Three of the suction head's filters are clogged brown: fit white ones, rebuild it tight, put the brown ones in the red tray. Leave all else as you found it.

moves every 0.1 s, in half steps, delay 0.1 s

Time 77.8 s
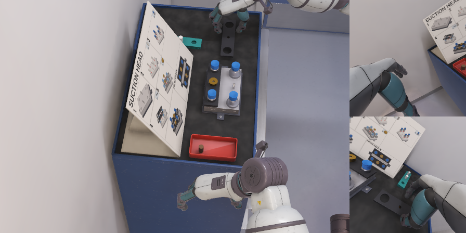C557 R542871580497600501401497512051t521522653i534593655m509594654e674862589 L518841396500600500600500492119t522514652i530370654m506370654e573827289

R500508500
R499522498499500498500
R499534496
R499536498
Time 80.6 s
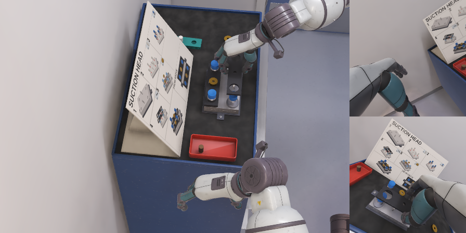C557 R544859522498600501401498512040t521528653i534588655m509589654e661832586 L518841396500600500600500492119t522514652i530370654m506370654e573827290

hold
hold
hold
R500502500
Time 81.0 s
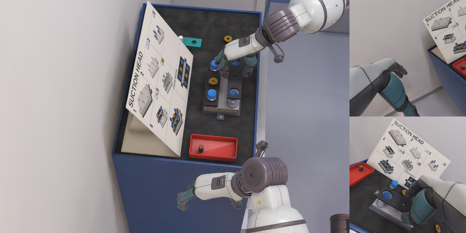C557 R544860521498600501401498512040t521528653i534588655m509589654e661832586 L518841396500600500600500492119t522514652i530370654m506370654e573827290

R499506498
R499510498500502500500
R500510500
R500510500
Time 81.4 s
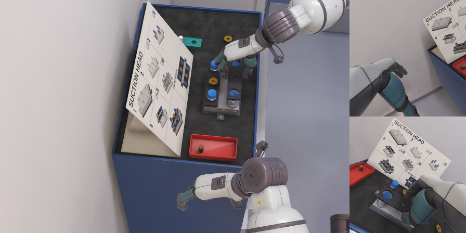C557 R544862521498600501401498513040t521528653i534588655m509589654e661832586 L518841396500600500600500492119t522514652i530370654m506370654e573827290

R500510500
R500512500
R500512500
R500512500
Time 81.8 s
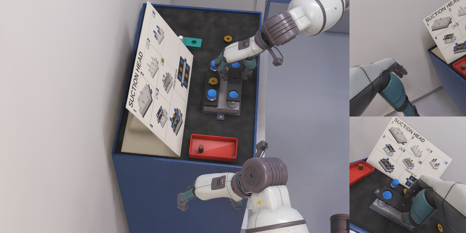C557 R543864521498600501401498513040t521528653i534588655m509589654e661833586 L518841396500600500600500492119t522514652i530370654m506370654e573827290

R500510500
R500510500
R500510500
R500512500
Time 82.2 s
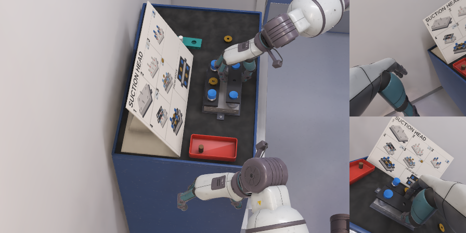C557 R543866521498600501401498513040t521528653i534588655m509589654e661834587 L518841396500600500600500492119t522514652i530370654m506370654e573827290

R500512500
R500510500
R500510500
R500510500
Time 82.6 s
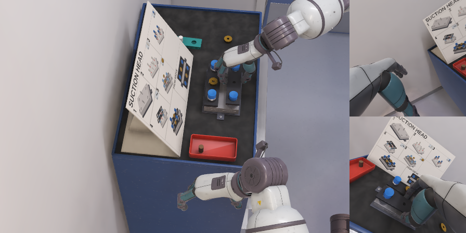C557 R543869521498600501401498513040t521528653i534588655m509589654e661835587 L518841396500600500600500492119t522514652i530370654m506370654e573827290

R500510500
R500510500
R500512500
R502512499t503519496i499490498m499491497
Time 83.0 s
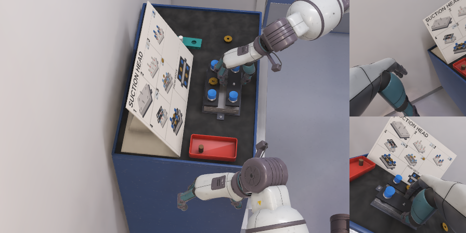C557 R543871521498600501401498513040t521527653i534588655m509589654e662836587 L518841396500600500600500492119t522514652i530370654m506370654e573827290

R502512499
R500508500
hold
hold
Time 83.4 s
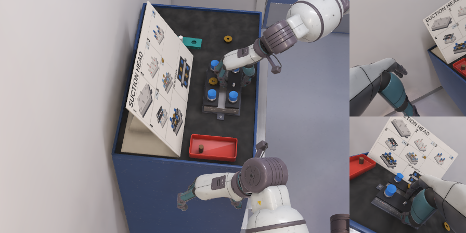C557 R544873521498600501401498513040t522527653i534588655m509588654e662837587 L518841396500600500600500492119t522514652i530370654m506370654e573827290

hold
Rt501510498i499495499m500496499
Rt499500500i500500501m500500501
Rt500499500i500501500m500501500
hold
Rt500500499i500501500m500502500
Rt500499500i500502500
Ri500502500m500504500
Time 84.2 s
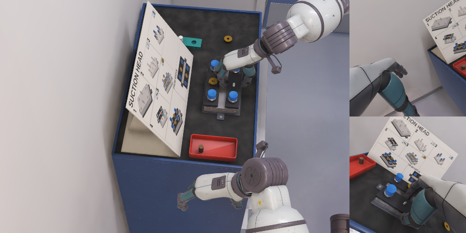C557 R544873521498600501401498513044t522525653i534590655m509589654e662837587 L518841396500600500600500492119t522514652i530370654m506370654e573827290

hold
R500492500m500505500
R498470501
R499444502t500504500i500495500m500502501
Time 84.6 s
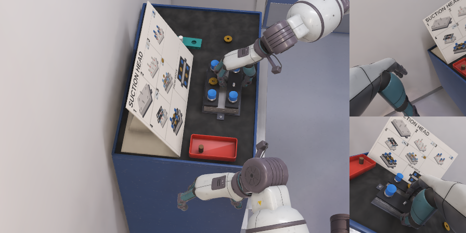C557 R544872521498600501401498513048t522524653i534592655m509592654e662836587 L518841396500600500600500492119t522514652i530370654m506370654e573827290

R498424509t500506500i500493500m500501501
R500430534
R500458569t500501500i500498500m500499500
R498488597t500507499i499496499m500495499
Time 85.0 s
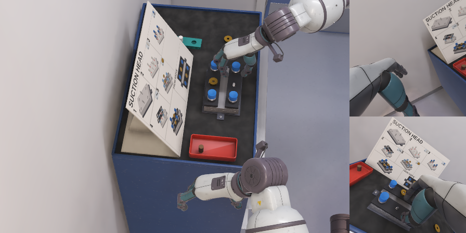C557 R543858525498600501401498513040t522529653i534585655m509594655e663835587 L518841396500600500600500492119t522514652i530370654m506370654e573827289

R497506607t499501500i500500499m500498500
R497516606500498500500t499502500m500496500
R497526601m500496500
R499534599m500495500
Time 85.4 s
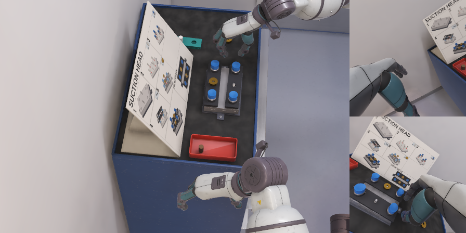C557 R543859547498600500401498512035t521531653i534585654m509590654e669847589 L518841396500600500600500492119t522514652i530370654m506370654e573827290

R499540599t500502500m500499500
R498540597t501510498i499496500m500497499
R499538592t500501500i500501501m501500500
R499536573501500502500t500497500i500500501m500498500
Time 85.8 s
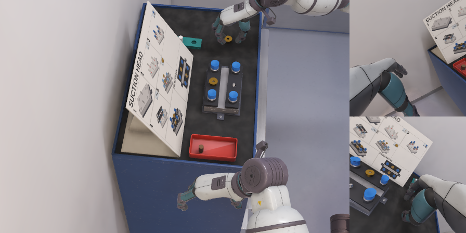C557 R542867567498600500401498512028t522536653i533583654m509586654e673858589 L518841396500600500600500492119t522514652i530370654m506370654e573827289

R499534551
R499524525
R499512511
R500502500
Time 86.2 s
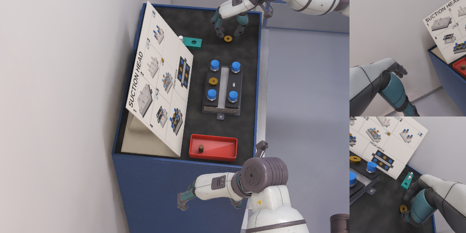C557 R542873577497600499401497511033t521531653i534584655m509585654e674863589 L518841396500600500600500492119t522514652i530370654m506370654e573827289

hold
hold
hold
R500514500
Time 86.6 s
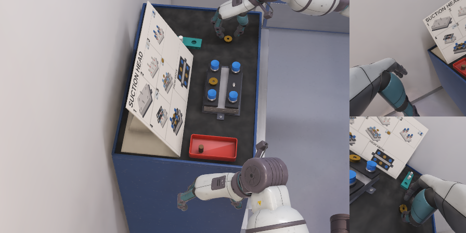C557 R542873577497600500401497512033t521531653i534584655m509585654e674863589 L518841396500600500600500492119t522514652i530370654m506370654e573827290

R500528500501500498500e506502500
R500536500
R500532500t500501500i500497499m500499500
R501520502t500505500i500493499m500495500
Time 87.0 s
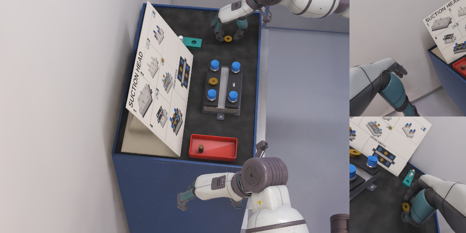C557 R542879577498600501401498512033t521531653i534584655m509585654e675864589 L518841396500600500600500492119t522514652i530370654m506370654e573826289

R501508502t500508500i500494500m500496500
R500502500t500504500i500496500m500496500
Rt500498500i500501500m500496500
Rm500496500
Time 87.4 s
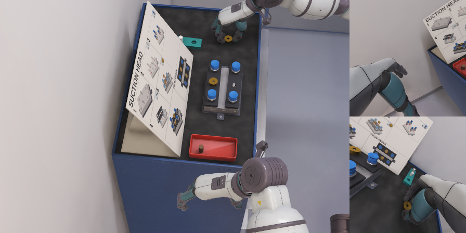C557 R542880577498600501401498512024t521535653i534579655m509580654e676865589 L518841396500600500600500492119t522514652i530370654m506370654e573826289

Rt501501500i500499500m500501500
Rt501507499i500496499m500499499
Rt501509498i499495499m500499499
hold
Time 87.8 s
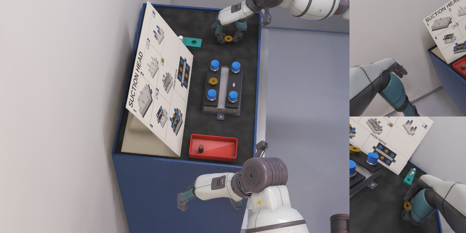C557 R542880577498600500401498512022t521536653i534579654m509579654e676865589 L518841396500600500600500492119t522514652i530370654m506370654e573826289

Rt501508498i499495499m500497499
Rt501509498i499494499m500496499
R500496500t501510498i499493498
R500480494
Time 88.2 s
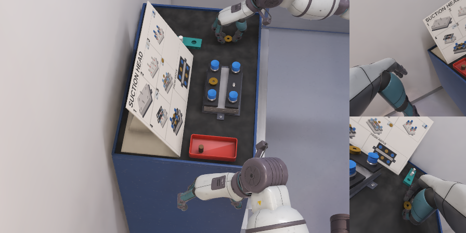C557 R542880577498600500401498512021t521537653i534579655m509578654e675865589 L518841396500600500600500492119t522514652i530370654m506370654e573826289

R499458484
R501444454m500496498
R502442424t502512497
R503442405t502513497i499493498m500495498
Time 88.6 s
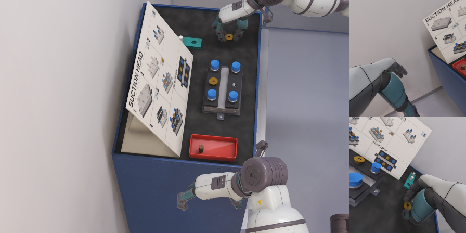C557 R542871568498600501401498512021t521537653i533578654m509578654e673859589 L518841396500600500600500492119t522514652i530370654m506370654e573826290

R501444401t502515496i499492498m500494498
R501446399
R503448399t502515496
R503462394
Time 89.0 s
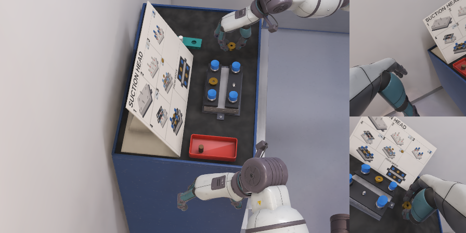C557 R543859547498600501401498512020t521537653i534578655m509578654e668846589 L518841396500600500600500492119t522514652i530370654m506370654e573826290

R503480393
R502494391e470444490
R500500398
R500510423
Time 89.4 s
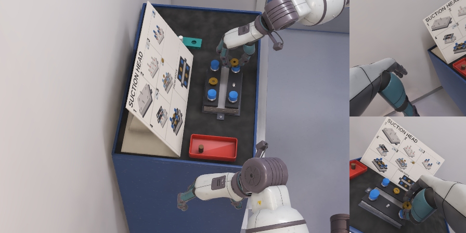C557 R544857525498600501401498512020t521537653i534578655m509578654e662833586 L518841396500600500600500492119t522514652i530370654m506370654e573826290

R500518452
R502518479
hold
hold
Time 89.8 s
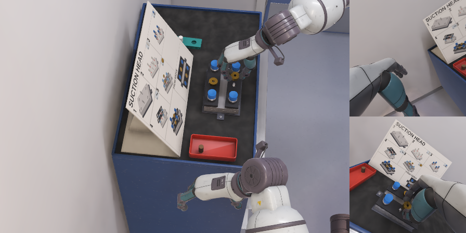C557 R544860518498600501401498512020t521537653i534578655m509578654e660830585 L518841396500600500600500492119t522514652i530370654m506370654e573826290

hold
R500500500
R500504500
R499508498
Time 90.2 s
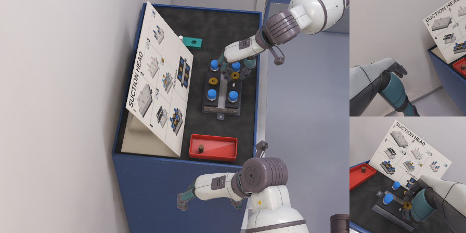C557 R544860518498600501401498512020t521537653i534578655m509578654e660830586 L518841396500600500600500492119t522514652i530370654m506370654e573826289

R499510498
R501510498501500502500
R501510498
R499510498
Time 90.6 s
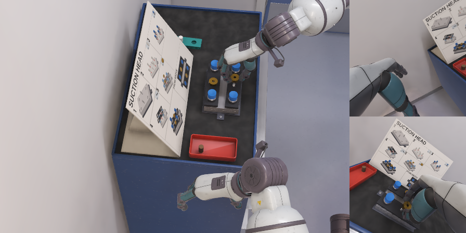C557 R544862518498600501401497512020t521537653i534578655m509578654e660831586 L518841396500600500600500492119t522514652i530370654m506370654e573827289

R499512498
R499512498
R499510498
R499510498
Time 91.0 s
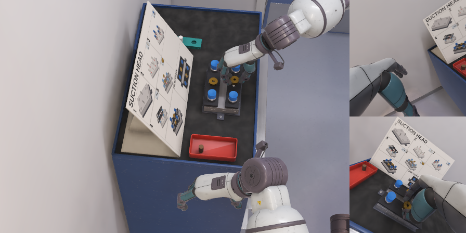C557 R544865518498600501401498512020t521537653i534578655m509578654e660832586 L518841396500600500600500492119t522514652i530370654m506370654e573826289

R499510498
R500510500t503515496i499491497
R500510500
R502510499
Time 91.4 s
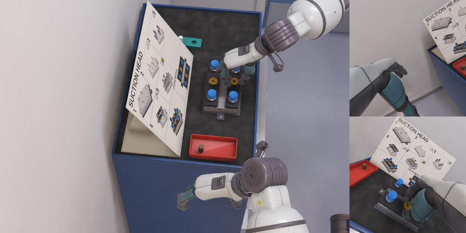C557 R543867517498600501401497512020t521537653i534578654m509578654e660832586 L518841396500600500600500492119t522514652i530370654m506370654e573826290

R502506499
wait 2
R499502498t502508498i499495499m500496499
Rt500501500i500499500m500499500
Rt500499500i500501500m500501500
hold
Rt500499500i500501500m500501500
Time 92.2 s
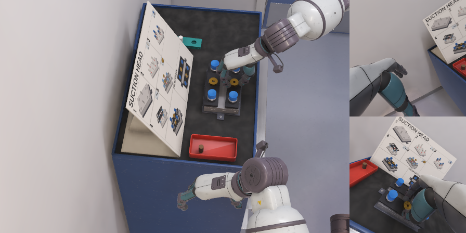C557 R543868517497600501401497512024t521535653i535579655m509579654e660833586 L518841396500600500600500492119t522514652i530370654m506370654e573826290

Ri500501500m500501500
Rt501498500i500502500m500502500
Rm500502500
hold
Rt500501500
R507498510t500501500i500501500m500501500
R524498530t499500500i499501500
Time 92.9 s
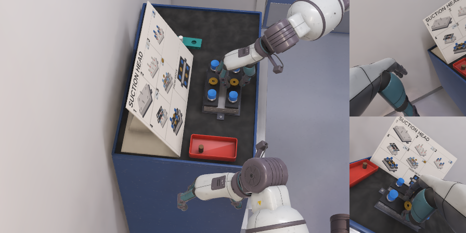C557 R544868518498600501401498512027t522534653i535582655m509582654e661833586 L518841396500600500600500492119t522514652i530370654m506370654e573826289

R519498540t500499500i499501500
R483498532
R459500496i498492498
R461500439i499497499
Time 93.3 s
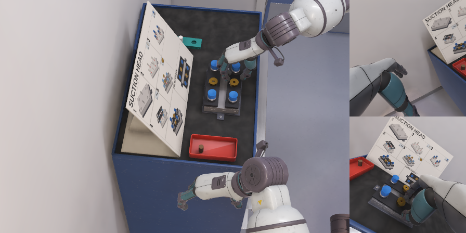C557 R542867523497600500401497512029t521533653i534583654m509582654e661835587 L519841397500600500600500492119t522514652i530370654m506370654e573826290

R491500415
R529498439i500501500e493488496
R548500498t505508499
R540502563t501502500i501501501
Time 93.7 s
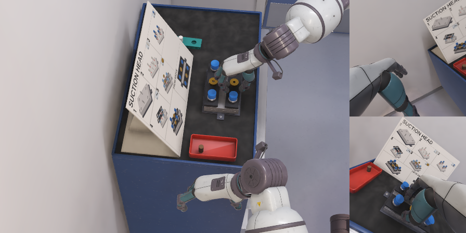C557 R545867512497600501401497511031t521533653i533582654m510587655e659830585 L518842395500600500600500493119t522514652i530370654m506370654e573827289

R510504587
R472504561m498489497
R456502505i498491498
R462498438m500499500
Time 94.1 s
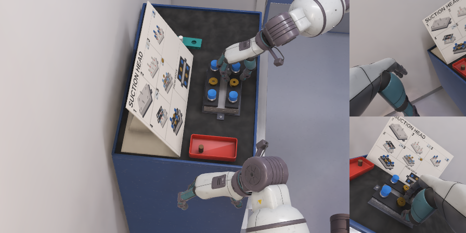C557 R542868523497600500401497512029t522533653i534583655m509582654e661835587 L519841397500600500600500492119t522514652i530370654m506370654e572827290

R491500415i499499500m500501501
R529498439
R546500499t504507499i500501500
R541502565t501502500
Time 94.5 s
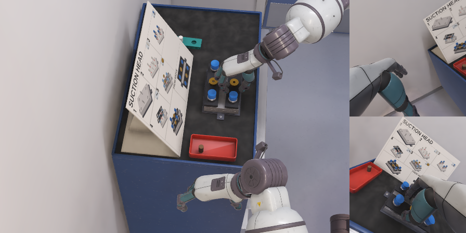C557 R545867512497600501401497511031t521533653i533582655m509587656e659829585 L518842395500600500600500493119t522514652i530370654m506370654e573827289

R512504586
R472504561m499489497
R456502505i498490499e470464492
R461500439i499496500m500499500
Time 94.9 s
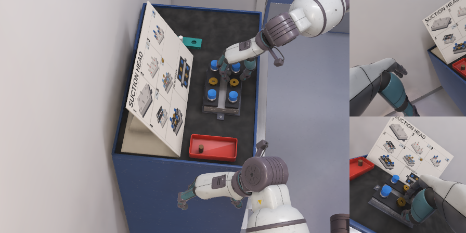C557 R542868523497600500401497512028t522534653i534583654m509582654e662834587 L519841397500600500600500492119t522514652i530370654m506370654e573827290

R491500415t500499500i500499500
R530498441t507505499i500501500
R546500501t504507499m500501500
R540500563t501502500
